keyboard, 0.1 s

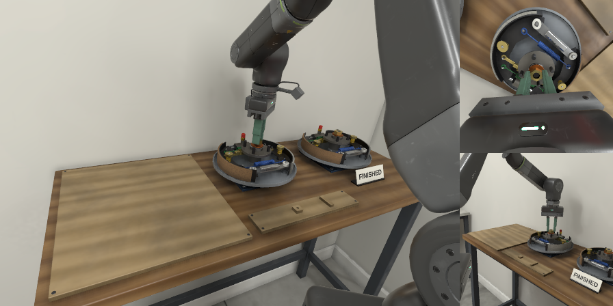R 105 280 697, 0 100 0, -38 0 -93, 23. Base. Camera 386, 4 43 90, 100 -9 0

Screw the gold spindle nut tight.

> e2 z15
